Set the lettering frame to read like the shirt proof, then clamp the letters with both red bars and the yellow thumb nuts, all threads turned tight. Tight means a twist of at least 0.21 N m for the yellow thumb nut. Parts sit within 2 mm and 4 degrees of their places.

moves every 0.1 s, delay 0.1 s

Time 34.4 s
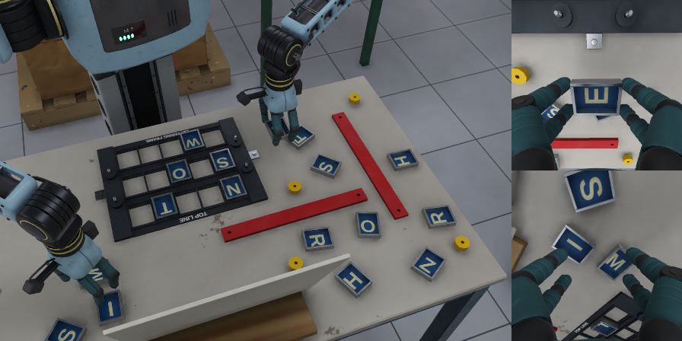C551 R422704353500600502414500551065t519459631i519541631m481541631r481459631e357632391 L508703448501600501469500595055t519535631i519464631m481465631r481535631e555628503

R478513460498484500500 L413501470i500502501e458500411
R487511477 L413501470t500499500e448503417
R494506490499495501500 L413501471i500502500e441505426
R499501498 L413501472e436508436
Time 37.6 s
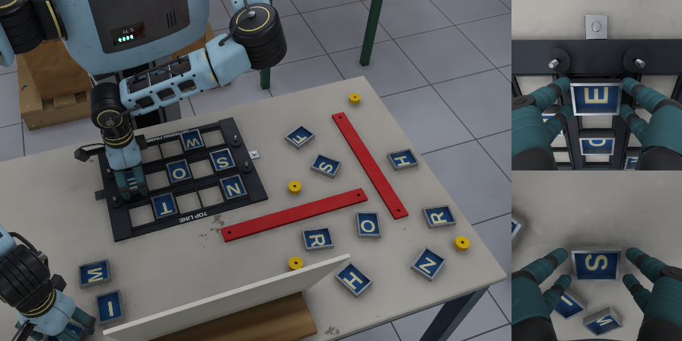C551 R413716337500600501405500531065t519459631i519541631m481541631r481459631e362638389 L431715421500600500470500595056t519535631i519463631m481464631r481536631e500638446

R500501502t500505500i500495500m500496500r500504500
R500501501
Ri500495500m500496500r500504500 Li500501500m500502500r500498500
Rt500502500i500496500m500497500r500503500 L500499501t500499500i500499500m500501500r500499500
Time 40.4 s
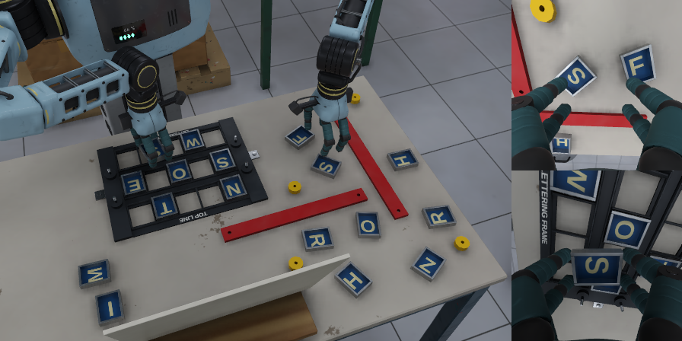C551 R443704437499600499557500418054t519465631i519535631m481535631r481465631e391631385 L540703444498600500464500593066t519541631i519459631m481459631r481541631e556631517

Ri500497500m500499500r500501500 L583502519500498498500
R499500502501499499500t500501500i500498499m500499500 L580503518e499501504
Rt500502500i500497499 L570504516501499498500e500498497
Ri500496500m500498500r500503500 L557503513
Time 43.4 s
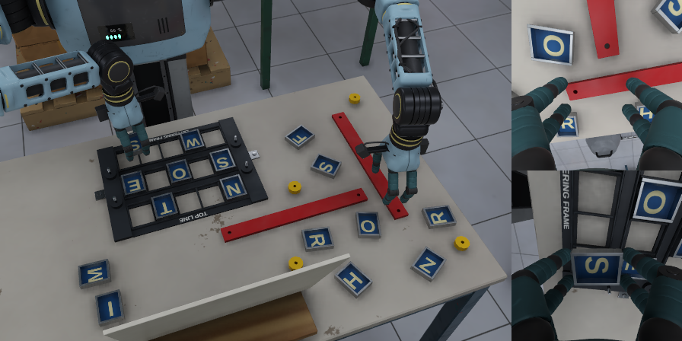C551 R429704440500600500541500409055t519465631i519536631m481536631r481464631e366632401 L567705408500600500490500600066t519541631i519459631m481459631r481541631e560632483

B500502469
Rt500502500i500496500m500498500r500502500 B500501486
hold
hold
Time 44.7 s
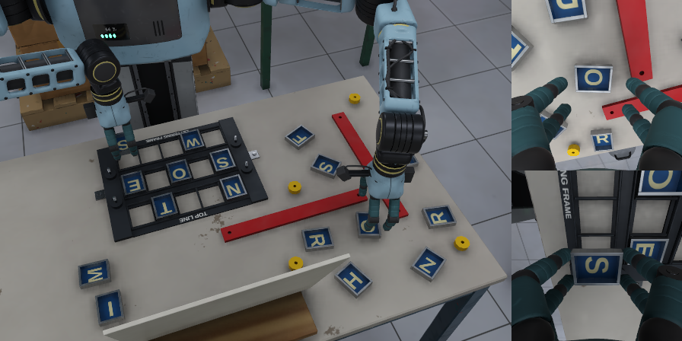C551 R425704440500600500532500405055t519465631i519536631m481536631r481464631e358632408 L558705396500600500500500600066t519541631i519459631m481459631r481541631e559632470

R500530503m500497500 L495517497
R500524502 L496518497500501500500
R499515501i500496500r500502500 L497520498
R499510501t500502500m500498500 L497521500
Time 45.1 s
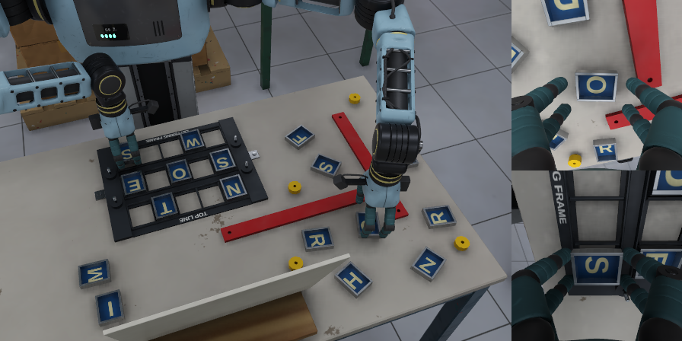C551 R425714441500600500532500405055t519465631i519536631m481536631r481464631e360637408 L557711394500600501501499600066t519541631i519459631m481459631r481541631e558633468

R499506501i500497500m500499500r500501500 L498517501
L499511501
R499502501i500497499
L499502501t500495500i500505500m500505500r500495500
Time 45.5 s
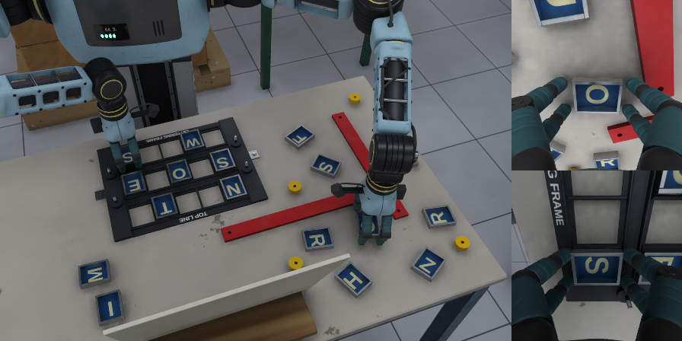C551 R425716441500600500532500405055t519465631i519536631m481536631r481464631e360639408 L557717394500600501501499600066t519541631i519459631m481459631r481541631e557635466

R499500501t500501500i500499500m500499500r500501500
R499497501t500499500i500501500m500501500r500499500 L499500501i500505500
R499492501t500496500i500503500m500503500r500496500 Lt500497499i500506499m500506499r500495499
R499486501t500495500i500505500m500505500r500495500 Lt500490499i500516498m500516498r500485498
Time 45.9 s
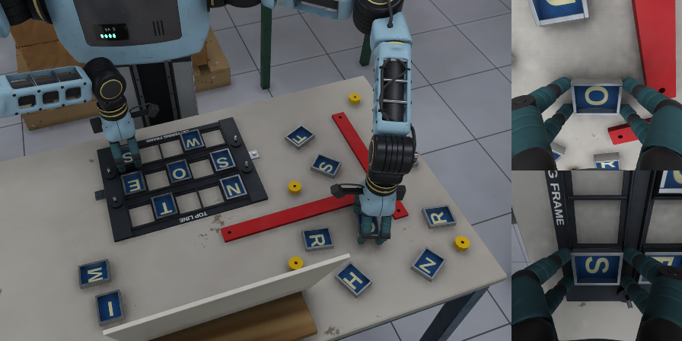C551 R425715441500600500532500405057t519464631i519537631m481537631r481463631e360638408 L557717394500600500501500600057t519537631i519463631m481463631r481537631e557635466

R499479501m500504500 L499498501t500484497i500524495m500524495r500476495
R499476499500502500500 L499495501t500488498i500518497m500518497r500482497
R498477490500507500500t500499500i500501500 L499486501t500492499i500513498m500513498r500488498
R497481478500515500500 L497477501t500495500i500509499m500509499r500492499
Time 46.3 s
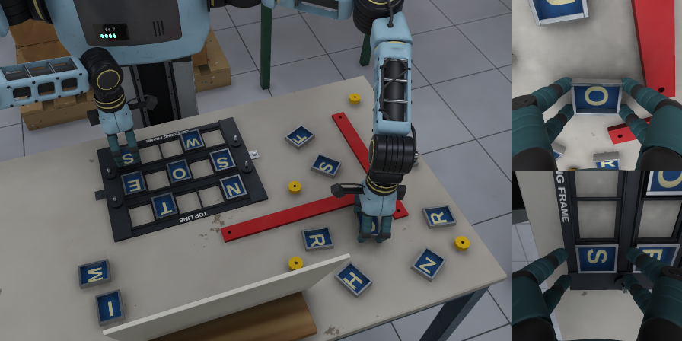C551 R425709441500600500531500405065t519460631i519541631m481541631r481459631e359635408 L557717394500600500501500600053t519534631i519466631m481465631r481534631e557635466

R496486460500525500500 L487469504500499500500t500497500i500506500m500506500r500494500
R496489445500535500500 L473466507500497500500t500498500i500504500m500504500r500496500
R495492433500542500500 L453471511500495500500t500498500i500503500m500503500r500497500
R495494427500546500500 L436480514500493500500t500499500i500502500m500502500r500498500e501493505
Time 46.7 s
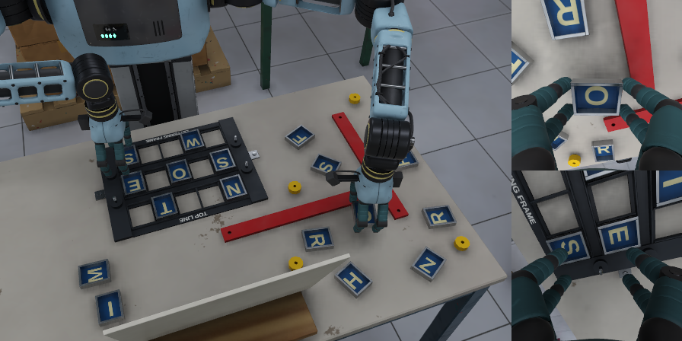C551 R424704427500600500501500400066t519459631i519541631m481541631r481459631e352632410 L552707395500600500500500600055t519535631i519465631m481465631r481535631e558633469

R494497424499548500500 L423489518500491500500e499493498
R494499423499549500500 L416493520500490500500e496494488
R494501423499549500500 L413497521501489500500i500504499m500504499r500496499e494494481
R494502423499549500500 L411499521501489501500t500497499i500505499e489493470
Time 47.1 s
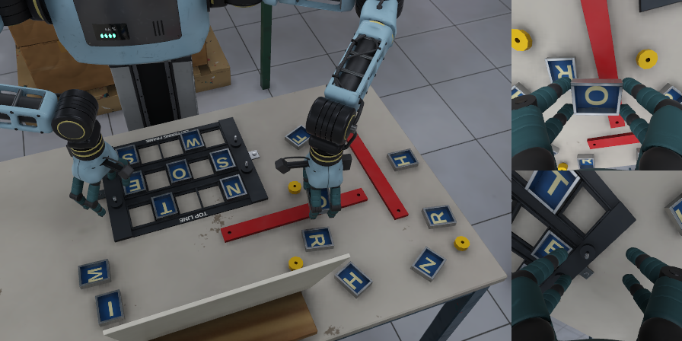C551 R422703401500600501448501415066t519459631i519541631m481541631r481459631e348632412 L527703401501600499489501599055t519536631i519464631m481464631r481536631e558631470

R494504426498547500500 L411501521501490501500m500505499r500495499
R494506431498544500500 L411501522500490501500t500497500m500504500
R495510443498537500500 L414503522500490501500i500504500r500496500
R496513457498528500500 L420506521500490502500t500498500e469497452
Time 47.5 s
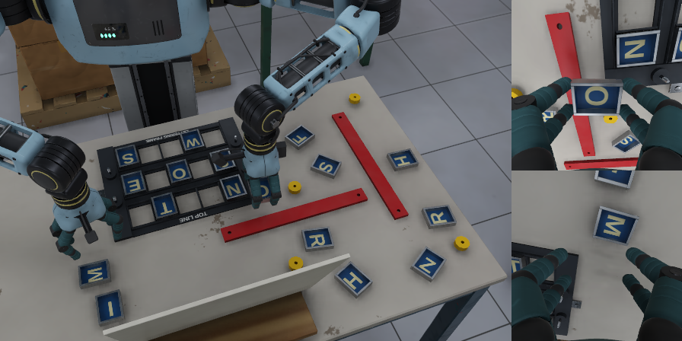C551 R420704376500600501411501454066t519459631i519541631m481541631r481459631e352634410 L497703408501600500477501597055t519536631i519465631m481464631r481535631e554629458

R498510475498517500500 L433509517501492502500r500497500
L449511514501494502500i500503500m500503500
L469509509
Li500504500m500504500r500496500
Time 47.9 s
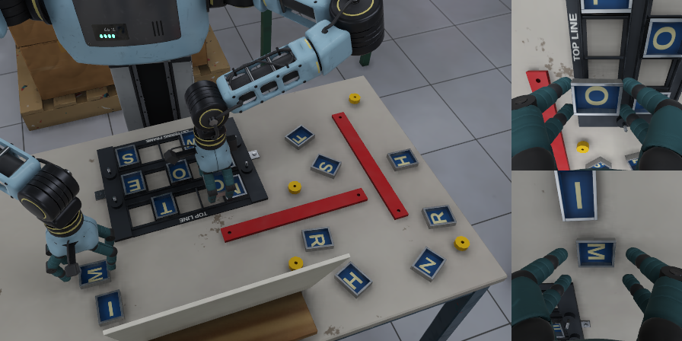C551 R419707367501600500404501473066t519459631i519541631m481541631r481459631e356636409 L476706413501600500469500595055t519536631i519464631m481464631r481536631e543628444

Lt500497500
hold
R500500501
hold
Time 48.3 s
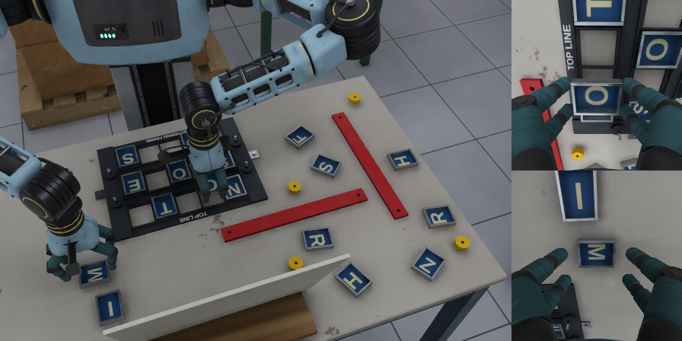C551 R420707367500600500404500473066t519459631i519541631m481541631r481459631e356636409 L474707414500600501468499595055t519535631i519464631m481464631r481535631e541629441

Lt500498500r500497500
Lt500499500i500503500m500503500
L499499501
Lt500498500
Li500505499m500504499r500496499
L499500501t500497499m500505499r500495499
hold
Lt500497500m500504500r500496500
hold
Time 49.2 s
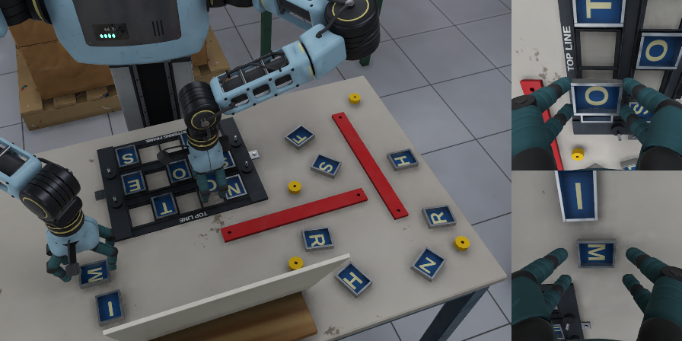C551 R420708367500600500404500473066t519459631i519541631m481541631r481459631e356636409 L474707414500600501468499595055t519536631i519465631m481465631r481535631e541629441

R500504501 L500504501t500498500i500503500m500503500r500497500
R500511500500501500500 L500513502
R500519500 L500520502499499500500
R499523500 L500520502i500504500
R499521501 L500516502m500504500r500496500
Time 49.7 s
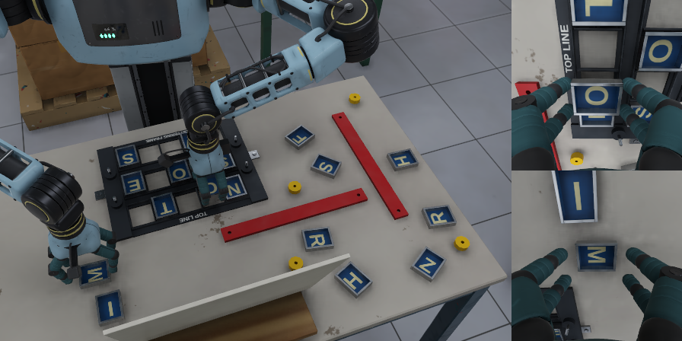C551 R420711367500600500404500474066t519459631i519541631m481541631r481459631e357638408 L474711414500600501468499595055t519536631i519464631m481464631r481536631e541631441

R499515501500500500500 L500511502
R499508501 L500507502
R500504501 L499504501
Rt500505500i500495500m500496500r500504500 L500503500
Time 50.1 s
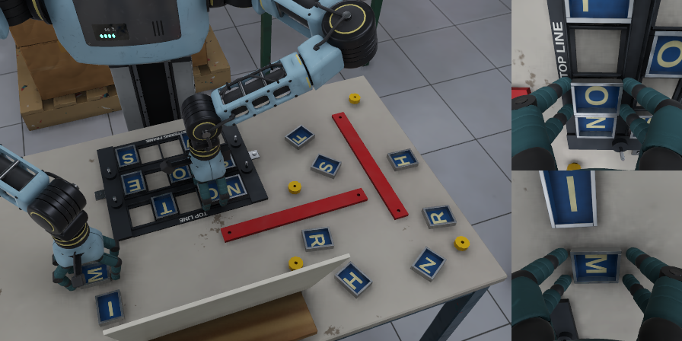C551 R419717367500600500404500474066t519459631i519541631m481541631r481459631e358641408 L474715414500600500467500594055t519536631i519465631m481464631r481536631e541633440

R500501501
Ri500495500m500496500r500504500 L500500501t500499500i500502500m500502500r500498500
Rt500503500i500496500m500496500r500504500 L500499501t500499500i500499500m500499500r500499500
R500499501t500510499i500485498m500485498r500515498 L500495501t500502500i500498500m500498500r500502500
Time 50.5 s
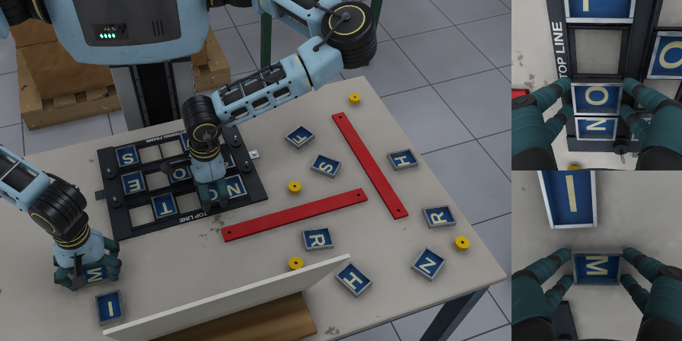C551 R419717367500600500403500474057t519464631i519537631m481538631r481462631e358641408 L474716414500600500467500594055t519536631i519465631m481464631r481536631e540634440

R500497501t500516497i500476495m500476495r500523495 L500489501t500504500i500496500m500496500r500504500
R500491501t500513497i500480496m500480496r500519496 L499482501t500505500i500496500m500496500r500505500
R499482501t500508499i500486498m500487498r500513498e499489499 L499477501e501487502
R500473507500496500500t500505499i500490499m500491499r500508499 L505476501500503499500
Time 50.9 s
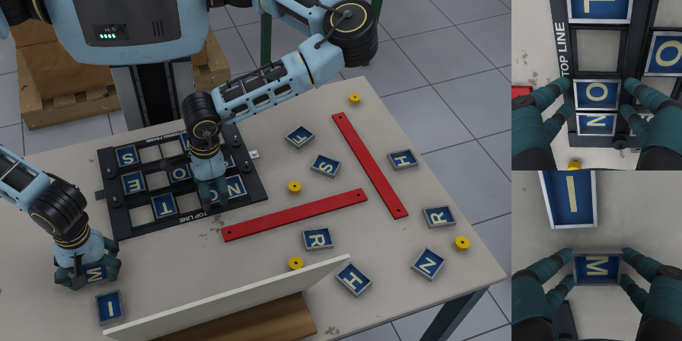C551 R420717367500600500404500474052t519466631i519535631m481535631r481466631e358641408 L474713414499600500467500594062t519539631i519461631m481461631r481539631e541633441

R503467518500490500500t500504499i500493499m500494499r500505499 L517479499500507499500
R507468535500480500500t500502500i500495500m500496500r500503500 L534483497501514500500i500499500
R512475553500470500500t500502500i500497500m500498500r500502500 L553487496501521500500
R514484567500461501500t500501500i500498500m500499500r500502500 L567491494500528500500
